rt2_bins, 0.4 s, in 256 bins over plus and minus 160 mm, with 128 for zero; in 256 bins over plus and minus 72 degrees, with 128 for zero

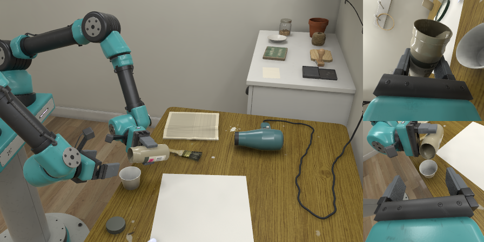R 557 -328 139, 50 74 -45, 83 -56 0, 92. L 674 -222 102, 66 -75 -3, -21 -15 -97, 51. Camera 879 -1127 758, -9 86 -51, 100 9 -3

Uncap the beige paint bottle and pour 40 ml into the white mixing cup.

0 128 128 128 128 128 128 5 128 128 128 130 126 128 135
